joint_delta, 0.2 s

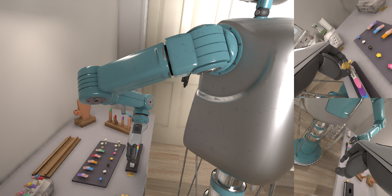R joints 64 41 -53 91 104 -97 -73, 423 -186 265, 0 0 -100, -51 86 0, 10, tips 15 29 124, 15 65 125, 6 43 74. L joints 65 41 -105 108 76 -99 -150, 271 261 59, 0 0 -100, 71 -70 0, 18, tips 16 -31 124, 24 -64 125, 7 -63 125. Torso joints 400. Base. Camera -216 610 532, 73 -59 -35, -61 -79 7

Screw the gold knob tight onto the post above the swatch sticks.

R500500500499500500499500t499500500i500501500m500500499 L497501508493511503513486t500497499i499501500m500501500 B500500500
